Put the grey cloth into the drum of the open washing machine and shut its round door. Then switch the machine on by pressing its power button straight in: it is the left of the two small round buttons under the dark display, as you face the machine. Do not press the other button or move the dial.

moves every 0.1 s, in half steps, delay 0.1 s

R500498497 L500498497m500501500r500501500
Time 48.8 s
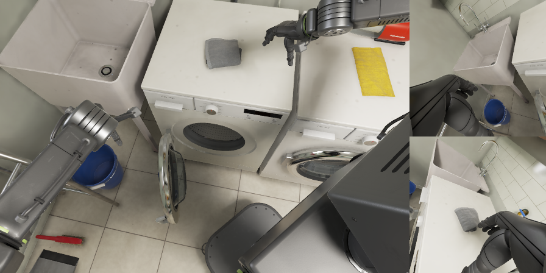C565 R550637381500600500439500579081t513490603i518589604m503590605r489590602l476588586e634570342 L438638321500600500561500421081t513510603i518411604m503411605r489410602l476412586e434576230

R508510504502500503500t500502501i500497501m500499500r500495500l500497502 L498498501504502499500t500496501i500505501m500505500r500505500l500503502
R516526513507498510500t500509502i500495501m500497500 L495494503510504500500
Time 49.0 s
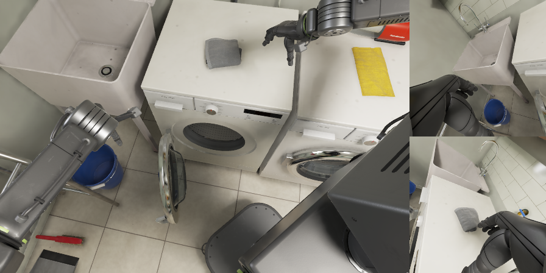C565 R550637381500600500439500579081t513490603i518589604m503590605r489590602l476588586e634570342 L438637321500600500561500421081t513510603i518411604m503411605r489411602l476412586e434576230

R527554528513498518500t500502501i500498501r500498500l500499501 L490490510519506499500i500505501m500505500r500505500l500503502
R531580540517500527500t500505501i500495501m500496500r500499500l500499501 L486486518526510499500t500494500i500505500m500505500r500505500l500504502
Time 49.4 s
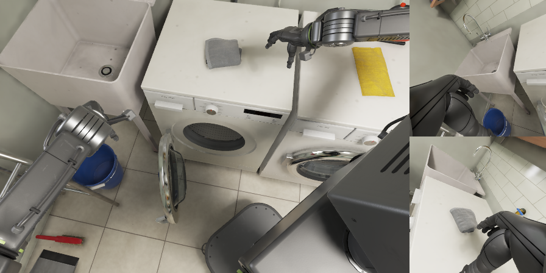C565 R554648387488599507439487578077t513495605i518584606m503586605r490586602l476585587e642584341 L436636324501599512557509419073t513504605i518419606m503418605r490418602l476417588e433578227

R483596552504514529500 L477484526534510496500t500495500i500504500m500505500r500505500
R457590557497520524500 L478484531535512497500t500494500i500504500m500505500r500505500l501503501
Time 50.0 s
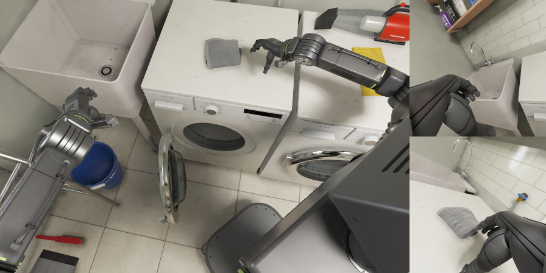C565 R542670403470595509457479588078t513494605i518584605m503585605r490585602l476584588e634636341 L430632334508590542548533419056t513495604i518426605m503427605r490427602l477426592e431586222

R390520573491524480500 L496498512519506499500t500495500i500504500m500505500r500505500l500504500
R392508572491522474500 L499498506t500495500i500505500m500505500r500505500l500504500
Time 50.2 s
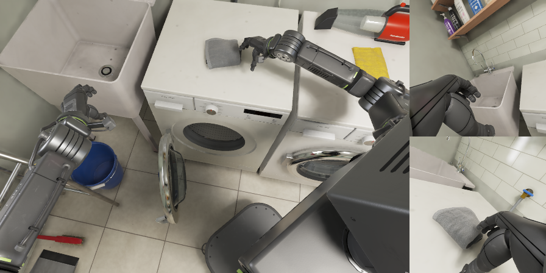C565 R533674410475597507463483591078t513494605i518584605m503585605r490585602l476584588e620645344 L430632336509587549547539421050t513492604i518429605m503430605r490430602l477429592e430589222

R400498566492520471500 L501498502504502499500t500495500i500505500m500505500r500505500l500504500
R422494553494514475500 Lt500496500i500505500m500505500r500505500l500504500
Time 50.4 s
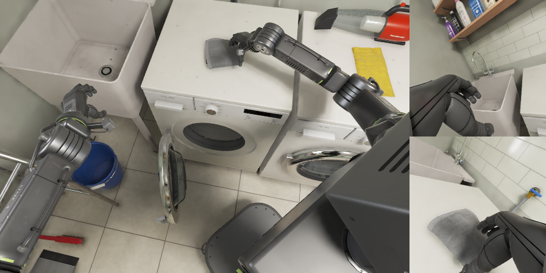C565 R523675417483598505468489594078t513494605i518584605m503585605r490585602l476584588e604647349 L429632336510586551546541421044t513489604i518432605m504433605r490433602l477431592e430591221

R447494535497510482500 Lt500496500i500505500m500505500r500505500l500504500
R474494519500506490500 Lt500496500i500505500m500505500r500505500l500504500
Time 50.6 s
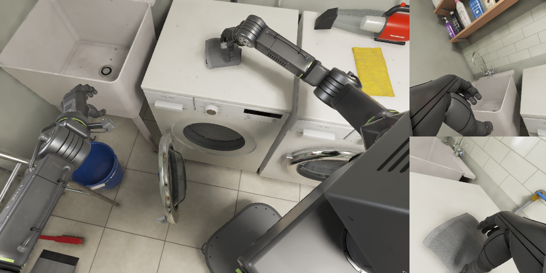C565 R516674421491600504471494596078t513494605i518584605m503585605r490585602l476584588e590644352 L429632337510585551546541421039t513486604i517434605m504436605r490436602l477434592e430591221

Lt500496500i500505500m500505500r500505500l500504500
R501498502 L503498498t500496500i500506500m500505500r500505500l500504500
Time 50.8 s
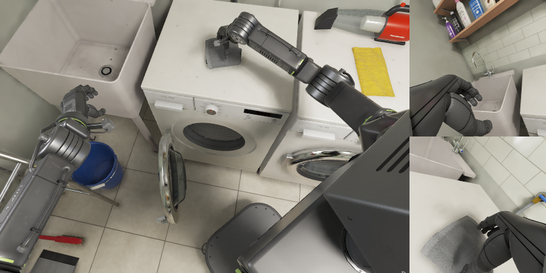C565 R514674423494600504472495596078t513494605i518584605m503585605r490585602l476584588e584642353 L429632336510585551546542421034t513484604i517438605m504439605r490439602l477436592e430591221

Lt500496500i500506500m500505500r500505500l500504500
Lt500496500i500506500m500505500r500505500l500504500
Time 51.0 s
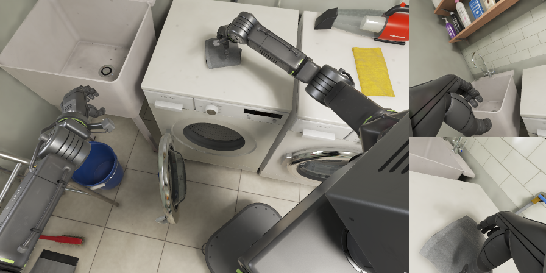C565 R514674423494600504473494596078t513494605i518584605m503585605r490585602l476584588e583642353 L430631336510585551546542421028t513482604i517441606m504442605r490442602l477439592e430591221

Lt500496500i500506500m500505500r500505500l500505500
Lt500496500i500506500m500505500r500505500l500505500
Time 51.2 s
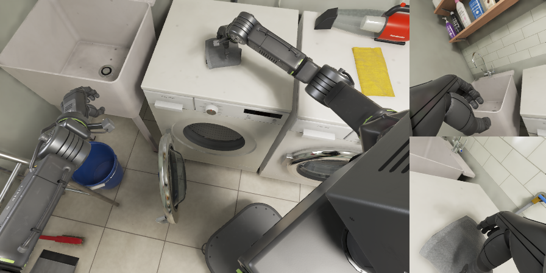C565 R514674423494600504473494596078t513494605i518584605m503585605r490585602l476584588e583642353 L430632336510585551546542421021t513479604i517446606m504446605r490446602l477442592e430591221

R503496498 L503498498t500496500i500506500m500505500r500505500l500505500
R505496497 Lt500495500i500506500m500505500r500505500l500505500
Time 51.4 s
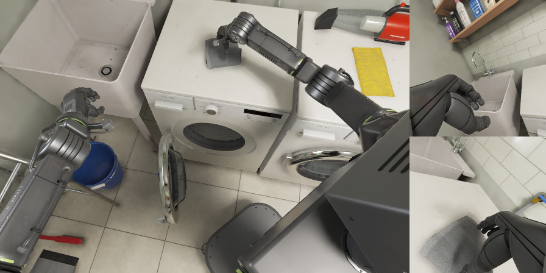C565 R514674423494600504473494596078t513494605i518584605m503585605r490585602l476584588e583642353 L430632336510585551546542421017t513478605i517448606m504448605r490448602l477444592e430591221

L503496498t500495500i500506500m500505500r500505500l500505500
Lt500495500i500506500m500505500r500505500l500506500
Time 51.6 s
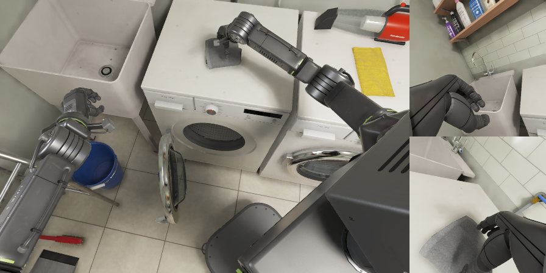C565 R514674423494600504473494596078t513494605i518584605m503585605r490585602l476584588e584642353 L430631336510585551546542421010t513474605i517453606m504452605r490452602l477448592e430591221

Lt500495500i500506500m500505500r500505500l500506500
Lt499495500m500505500r500505500l500506500
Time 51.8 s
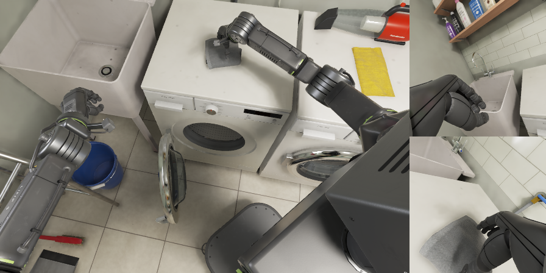C565 R514674423494600504473494596078t513494605i518584605m503585605r490585602l476584588e584642353 L430631336510585551546542421005t513472605i518455606m504454606r490454602l477451592e430591221

Lt499495500
R502510499499502498500 Lt500495500
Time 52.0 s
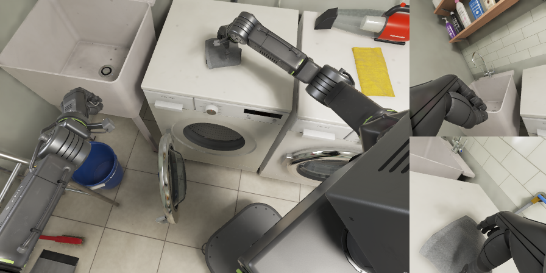C565 R514674423494600504473494596078t513494605i518584605m503585605r490585602l476584588e584642353 L430631336510585551546542421000t512469605i517459605m504457606r490457602l477455592e430591221

R502524499497504495500 Lt500494500
R500542500495504493500 Lt501493498i500503499m500502499
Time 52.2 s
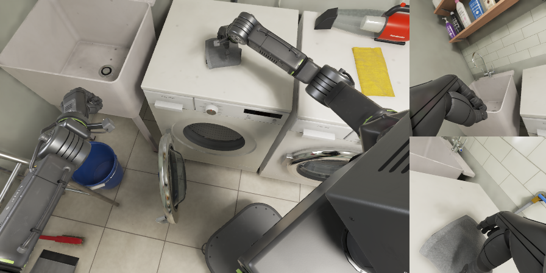C565 R514675423495600504473495596078t513494605i518584605m503585605r490585602l476584588e584642353 L430631336510585551546542421000t512468605i517459605m504458606r490458602l477456592e430591221

R499552498497504492500 Lt501496498i500501499m500501499
R500550497497504492500 Lt501497499
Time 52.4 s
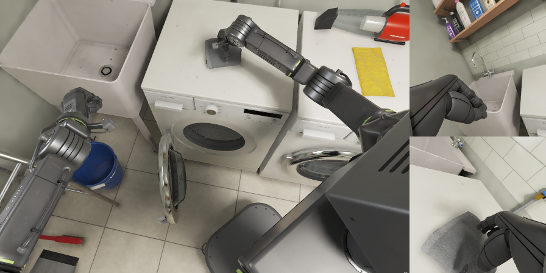C565 R514679423497600502475497597078t513494605i518584605m503585605r490585602l476584588e582643353 L430631336510585551546542421000t512466605i518459605m504458605r490458602l477456592e430591221

R500542497 Lt501495498i500502499
R502530499499502498500 Lt501494498m500501500
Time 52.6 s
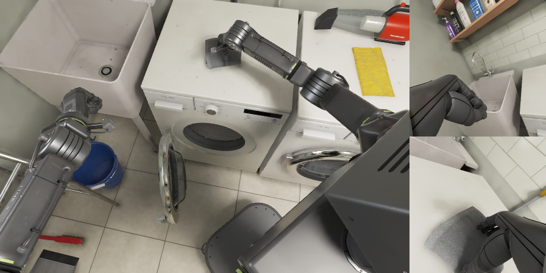C565 R514684423499600501476499597078t513494605i518584605m503585605r490585602l476584588e580644352 L430631336510585551546542421000t512467605i518460605m504459605r490458602l477456592e430591221

R502524499
R502516499
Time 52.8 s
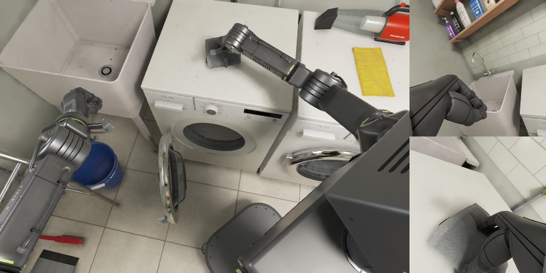C565 R514686423500600501476499597078t513494605i518584605m503585605r490585602l476584588e579644352 L430631336510585551546542421000t512467605i518460605m504459605r490458602l477456592e430591221

Ri500501500 L502500499
hold
